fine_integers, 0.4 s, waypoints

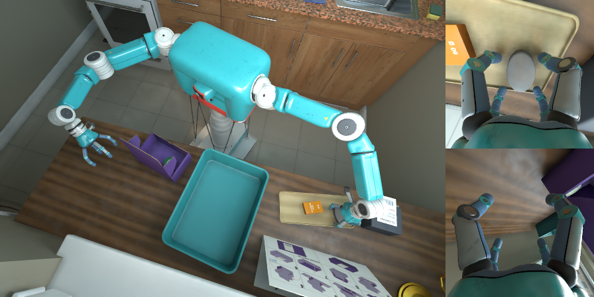R 618 -196 120, 7 59 -81, -9 81 58, 106, tips 0 -59 123, 59 0 124, 0 60 123, -60 0 123. L 241 793 23, 0 0 -100, -100 7 0, 77, tips 0 45 123, 45 0 123, 0 -45 123, -46 0 123. Base. Camera 635 436 991, -35 -23 -91, -57 82 1
61802,-19576,12041,-963,29011,9409,10559,0,-5946,12325,5890,0,12352,0,5953,12305,-5951,0,12319,24057,79280,2341,-21425,22966,35,7711,0,4539,12300,4538,0,12340,0,-4512,12333,-4552,0,12312,0,0,0

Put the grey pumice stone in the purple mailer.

61778,-19594,12055,-962,29011,9411,10556,0,-5964,12321,5926,0,12347,0,5933,12296,-5987,0,12313,23989,79243,2015,-21418,22960,49,7735,0,4556,12300,4526,0,12333,0,-4546,12335,-4535,0,12305,-2,0,0
